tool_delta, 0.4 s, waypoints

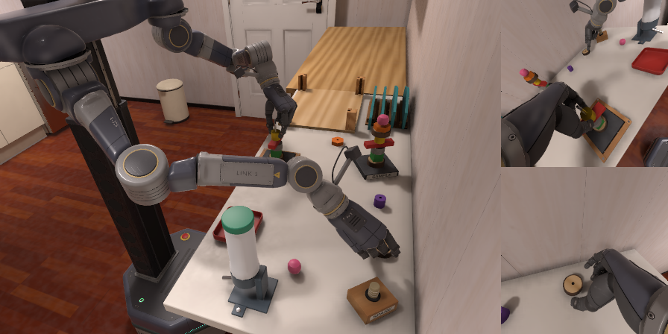R 232 561 473, 44 86 27, 53 0 -85, 45, tips 15 5 124, 15 88 125, 6 44 74, -10 40 66, -22 39 60. L 39 492 849, -14 98 -13, -69 0 72, 12, tips 15 -27 124, 15 -64 125, 7 -45 62, -10 -43 56, -22 -42 51. Base. Camera 609, -5 59 81, 100 8 0

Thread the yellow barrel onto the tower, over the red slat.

R500500524500500500489t500507500i500493500m500501500r499500500l500500499 L500500491500500500501t500502500i500499500m500500500r500500500l501500500 B500500500
